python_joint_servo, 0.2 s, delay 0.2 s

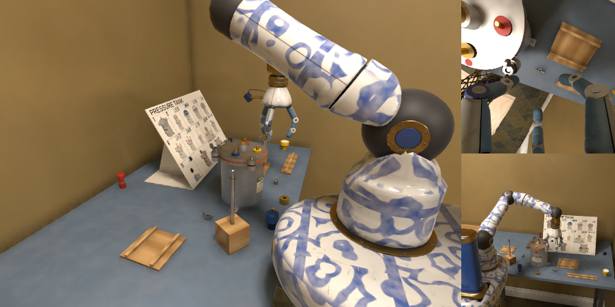R joints 7 59 -79 102 61 76 -2, 312 -384 189, 1 2 -100, -17 -98 -2, 75, tips 0 -43 146, 41 23 147, -40 23 146. Torso joints 581. Base. Camera 179 435 453, 30 -87 -38, -95 -33 0
arm.servo_j([0.128, 1.024, -1.375, 1.778, 1.058, 1.319, -0.036])
arm.gripper.move(0.075)
arm.move_thumb(0.000, -0.043, 0.146)
arm.move_index(0.041, 0.023, 0.147)
arm.move_middle(-0.040, 0.023, 0.146)
torso.move(0.581)
base.move(0.000, 0.000, 0.000)

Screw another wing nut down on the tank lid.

arm.servo_j([0.067, 1.009, -1.416, 1.840, 1.049, 1.321, -0.053])
arm.gripper.move(0.077)
arm.move_thumb(0.000, -0.046, 0.147)
arm.move_middle(-0.041, 0.023, 0.147)
torso.move(0.582)
